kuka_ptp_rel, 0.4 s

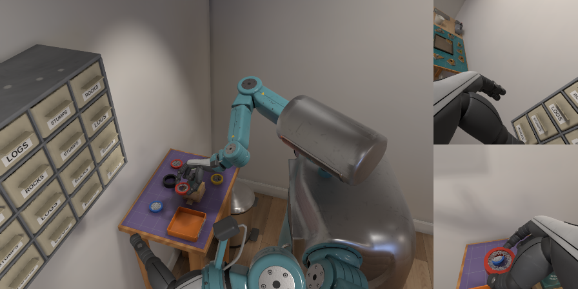R joints 106 52 -112 142 24 -80 157, 483 -149 152, 43 52 -73, 77 -64 0, 28, tips 15 19 124, 16 79 125, 6 44 65. L joints 36 104 26 125 76 -74 145, 445 384 555, 89 -43 -15, -40 -89 22, 96, tips 15 12 123, 21 -106 124, 4 -106 125. Torso joints 267. Base. Camera 272 577 971, 10 -76 -64, -99 -13 0

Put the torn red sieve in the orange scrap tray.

R: PTP_REL {A1 -26.19, A2 -18.80, A3 11.94, A4 -11.88, A5 -11.67, A6 -23.14, A7 5.08}
R: GRIP(12.7)
R: SET_middle({middle_x -0.3, middle_y 1.0, middle_z -1.4})
L: PTP_REL {A1 -0.05, A2 -0.15, A3 -0.16, A4 0.15, A5 -0.22, A6 0.02, A7 0.09}
SET_torso({t1 1.1})
